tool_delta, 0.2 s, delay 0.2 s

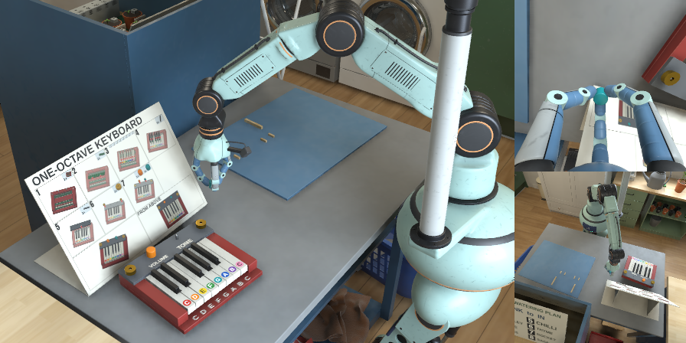R -101 1046 1395, 1 100 0, -76 1 -66, 14, tips 0 -15 145, 14 7 146, -13 7 145. Base. Camera 1140, 1 59 81, 100 -1 0

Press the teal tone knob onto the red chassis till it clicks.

R547604499499500479498t500523486i470483477m528485480 B500500500
